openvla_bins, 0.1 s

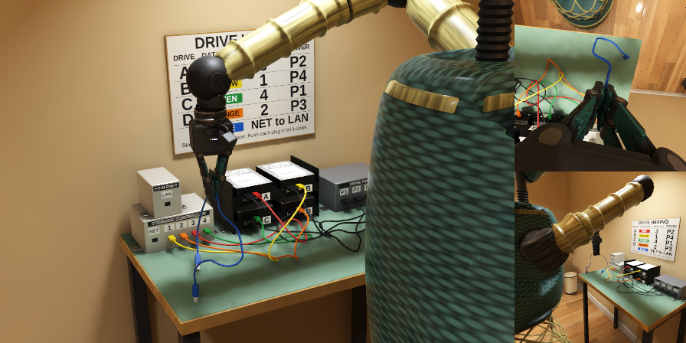R -89 39 1261, 1 94 35, -97 10 -24, 3. Base. Camera 619, -3 -95 -30

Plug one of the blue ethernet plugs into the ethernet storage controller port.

130 130 130 128 127 128 0 128 128 128
